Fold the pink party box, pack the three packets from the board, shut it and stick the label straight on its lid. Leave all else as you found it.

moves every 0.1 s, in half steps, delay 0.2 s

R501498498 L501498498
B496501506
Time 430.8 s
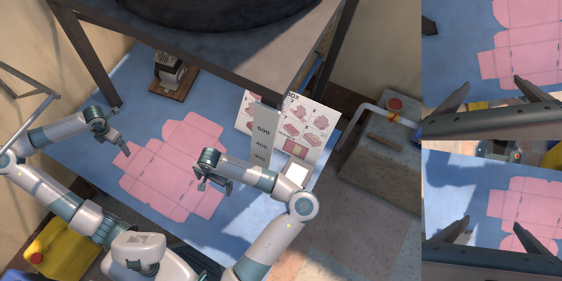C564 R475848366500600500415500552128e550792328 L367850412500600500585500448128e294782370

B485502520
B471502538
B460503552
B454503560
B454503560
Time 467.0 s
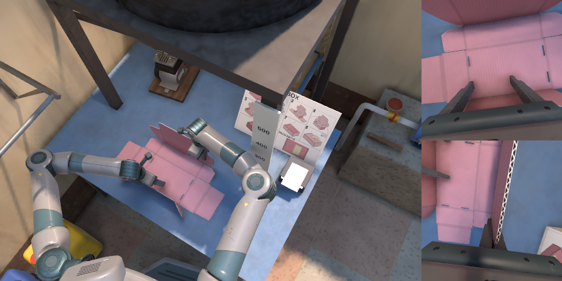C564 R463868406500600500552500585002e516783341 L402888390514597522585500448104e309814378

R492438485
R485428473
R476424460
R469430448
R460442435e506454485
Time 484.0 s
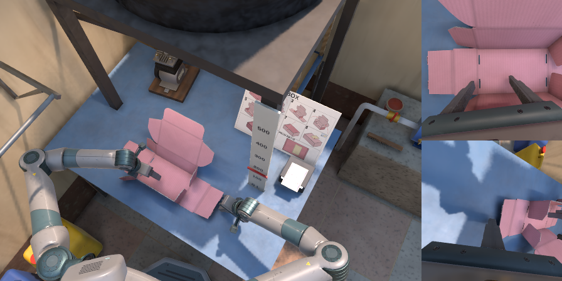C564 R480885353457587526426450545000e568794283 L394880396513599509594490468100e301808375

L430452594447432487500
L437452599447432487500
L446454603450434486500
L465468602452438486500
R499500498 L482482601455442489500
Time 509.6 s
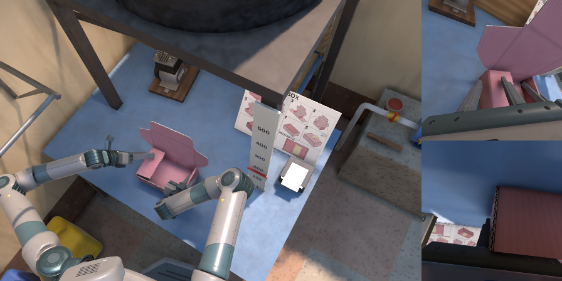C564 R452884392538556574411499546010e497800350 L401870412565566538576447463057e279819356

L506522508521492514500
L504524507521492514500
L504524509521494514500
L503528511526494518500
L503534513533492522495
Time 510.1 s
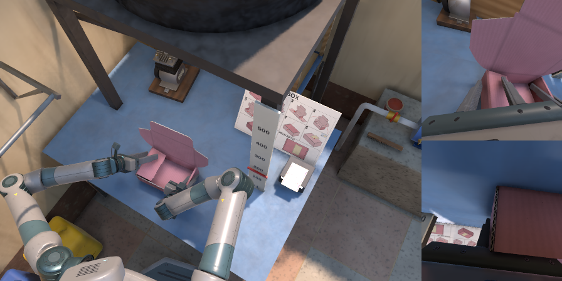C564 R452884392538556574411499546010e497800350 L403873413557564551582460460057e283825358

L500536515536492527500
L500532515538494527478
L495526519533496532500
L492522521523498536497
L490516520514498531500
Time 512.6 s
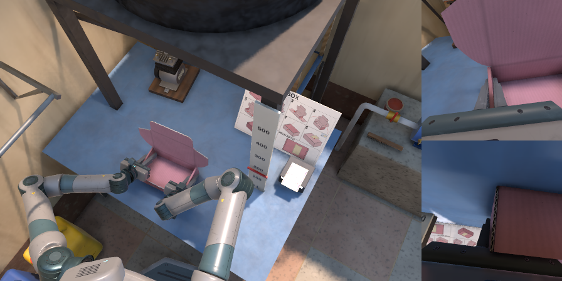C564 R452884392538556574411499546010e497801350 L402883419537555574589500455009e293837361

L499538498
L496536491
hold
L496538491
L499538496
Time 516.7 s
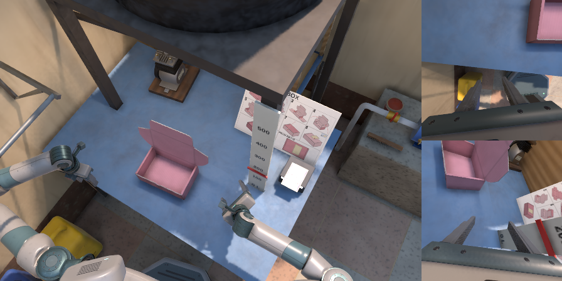C564 R495859364484570570575462554096e572809267 L339858376500600500596500471060e263800340

R570492495510550555500
R568492496510548553500
R547494497506534537500
R524496496
hold
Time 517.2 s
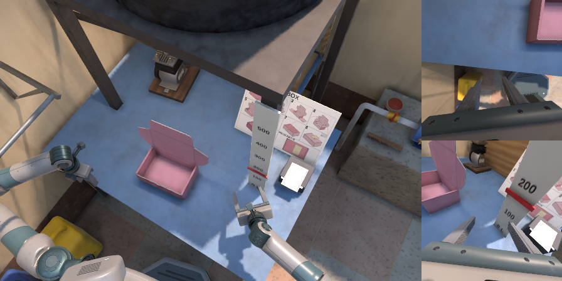C564 R511857363487558580598498518096e573809244 L339858376500600500596500471060e263800340

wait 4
L499498498
R501498496 L497498495
hold
hold
hold
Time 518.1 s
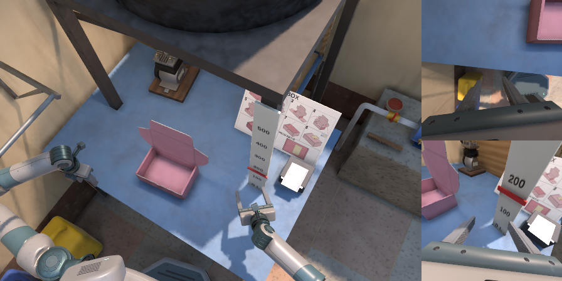C564 R511857363487558581599500516096e573808243 L339858376500600500596500471060e263800340

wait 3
Re499516498
Re497526495
Re495534495
Re495534495
Re493536496
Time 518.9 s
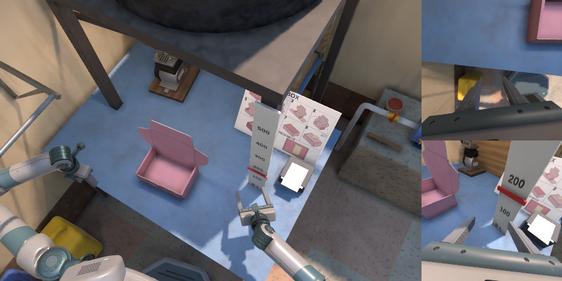C564 R512857363487558581599500516096e573812242 L339858376500600500596500471060e263800340

Re493536496
Re493536496
R501498498502502501500e491540495
R501498498e489544495
Re487550496
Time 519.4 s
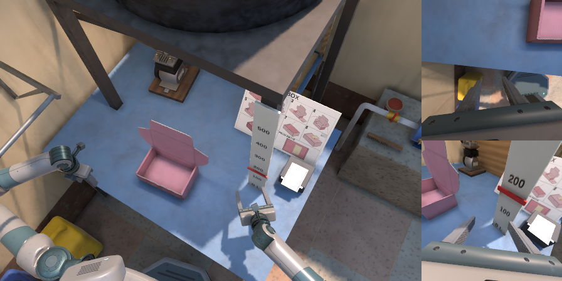C564 R511857363487558581599501516096e572817241 L339858376500600500596500471060e263800340

Re487550496
Re484554498
Re480560498
Re475568501
Re471576500
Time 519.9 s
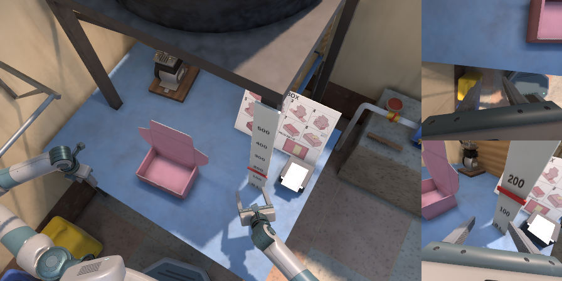C564 R512857363487557581599501515096e569827239 L339858376500600500596500471060e263800340

Re468578503
Re463582506
Re458584509
Re453588512
Re457574513
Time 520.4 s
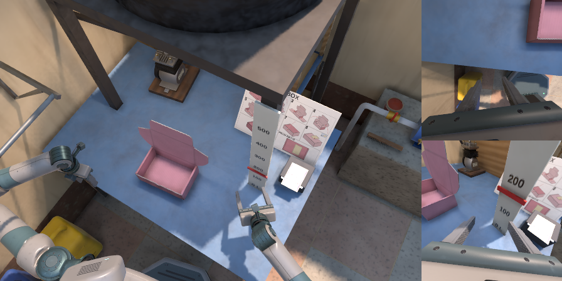C564 R512857363487557581599501515096e562845239 L339858376500600500596500471060e263800340

hold
hold
hold
hold
B499498501
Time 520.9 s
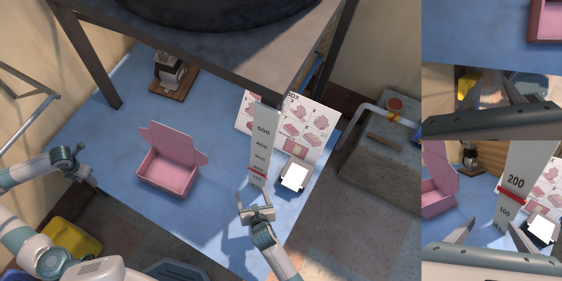C564 R512857363487557581599501515096e557854240 L339858376500600500596500471060e263800340

B497494504
B494487507
B492479510
B489471513
B486464517
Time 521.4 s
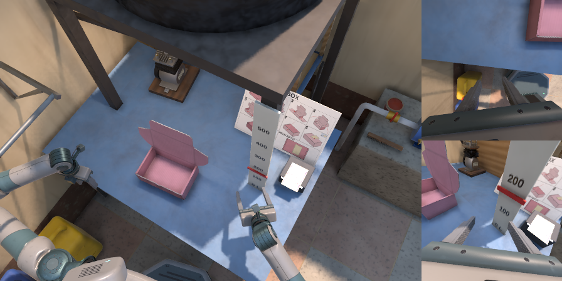C564 R513857361486557581599500517096e561854240 L340858371500600500596500473060e265800334

B483458520
B481452523
B479447526
B477442528
B476438529
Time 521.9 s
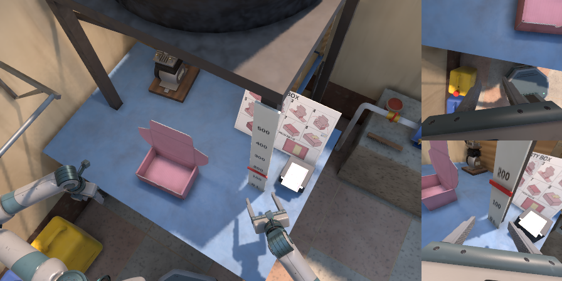C564 R524857354480557580597500524096e581854237 L351858351500600500598500480060e278800308

B475435531
B474433532
B474432533
B474431533
B474431533
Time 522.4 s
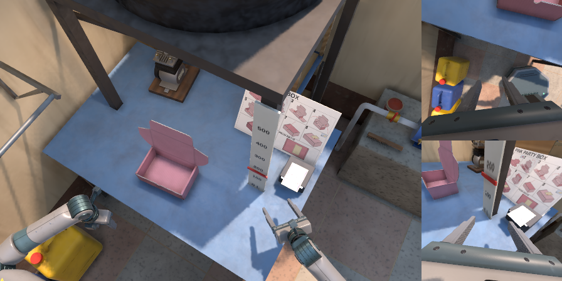C564 R541857346471557577594500535096e610854236 L369858323500600500600500492060e302800272

B473432533
B474434532
B476437530
B477440529
B478445527
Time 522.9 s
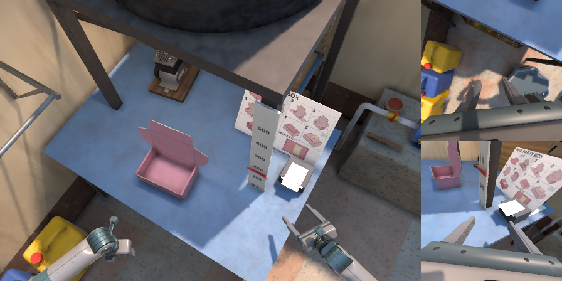C564 R559857339462557573589500546096e641854238 L391858296500600500600500503060e330800238

B480450524
B483455521
B485461519
B487468516
B490475512
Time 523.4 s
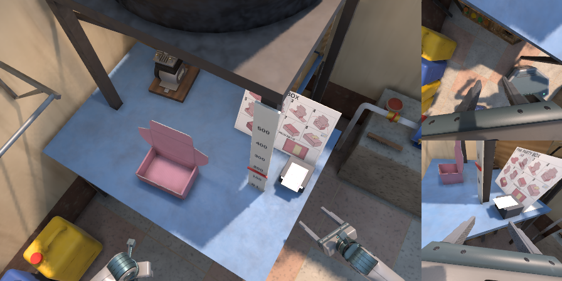C564 R573857335456557569585501553096e663854242 L409858278500600500599500512060e353800215

B493482508
B496490505
B499495502
B502493502
B507486503
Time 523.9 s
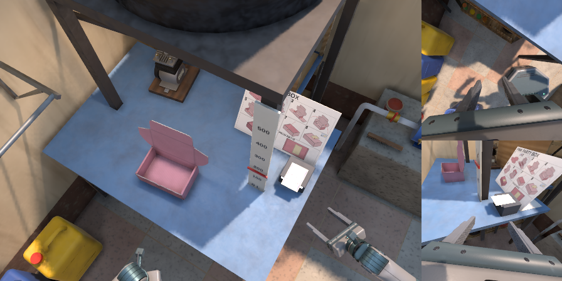C564 R577857335454557568583501556096e670854244 L415858273500600500599500515060e361800208

B511476504
B515467505
B519458507
B523452508
B525446509
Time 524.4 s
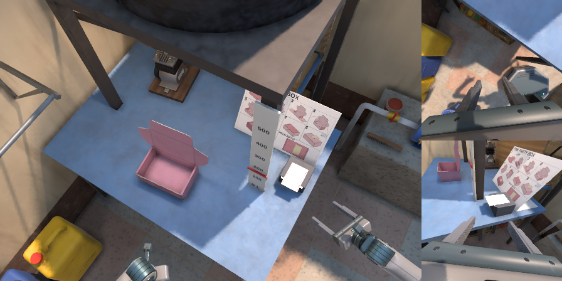C564 R587857344453557567582500557096e681854254 L426858279500600500599500516060e374800214

B527442510
B529438511
B530437511
B530436511
B529437511
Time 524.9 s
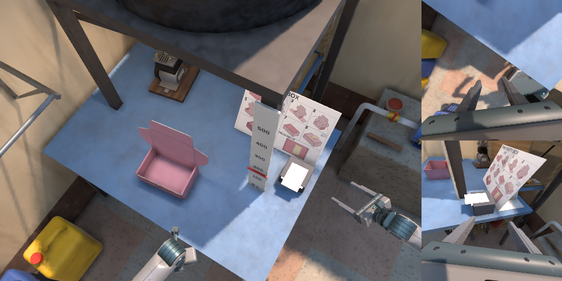C564 R609857365451557565580500560096e707854279 L451858295500600500598500520060e401800227

B528438510
B527442510
B525447509
B522453508
B518460507
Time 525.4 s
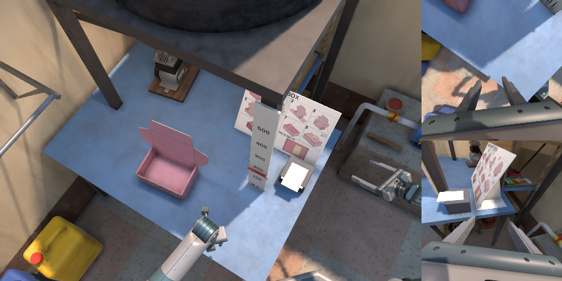C564 R631857387448557563578501563096e732854305 L476858311500600500597500524060e428800242

B515468506
B511476504
B507485502
B503493501
B504494504
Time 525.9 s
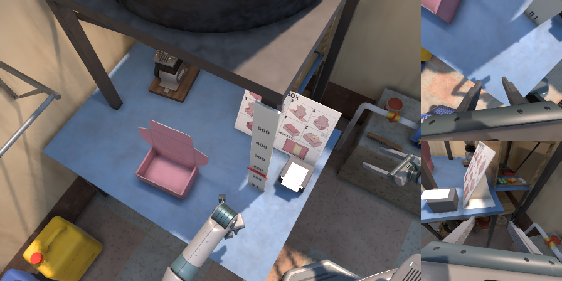C564 R642857399447557562577501564096e744854318 L488858320500600500597501525060e441800249

B510487511
B518477518
B525468524
B530461530
B535455535
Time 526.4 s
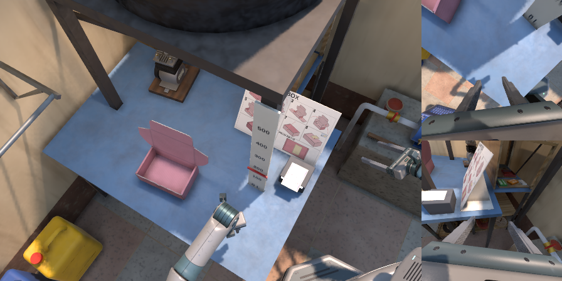C564 R640856406445557561574500567096e746855327 L489858321500600500596500529060e445800250

B539450538
B542447541
B543447542
B542448541
B540450539
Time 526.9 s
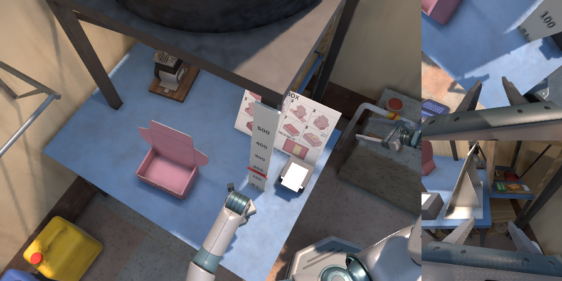C564 R637857435437557553564500577096e751855369 L499858331500600500591500542060e463800253

B537453537
B533458533
B527465527
B520473521
B513482514
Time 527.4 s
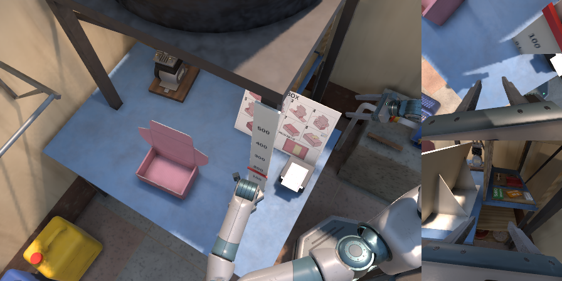C564 R629857465430557543553501585096e751854420 L507858342500600499584500554060e484800261

B506492507
hold
hold
hold
hold
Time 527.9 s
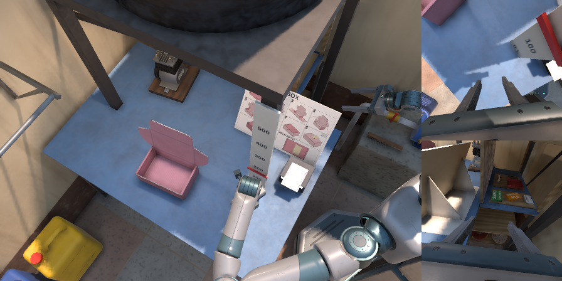C564 R627857469429557541551500586096e750854428 L508858343500600500583500556060e488800261

hold
hold
hold
hold
B505503504
B514509511
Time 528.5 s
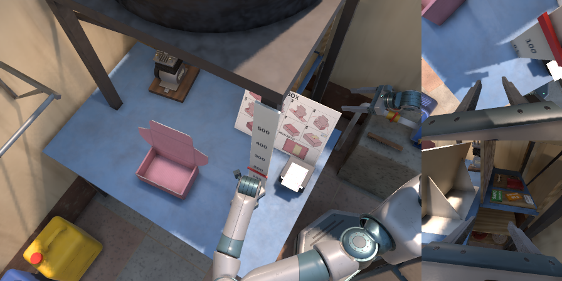C564 R627857470429557541551501586096e750854428 L508858343500600500583500556060e488800262

B520513516
B517511513
hold
hold
hold
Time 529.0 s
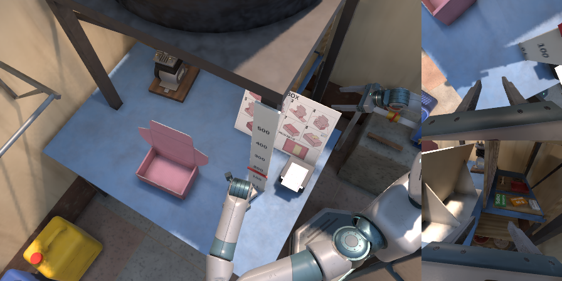C564 R612857472428558538547500588096e738855435 L498859342501600499580500559060e482800259

hold
hold
hold
hold
hold
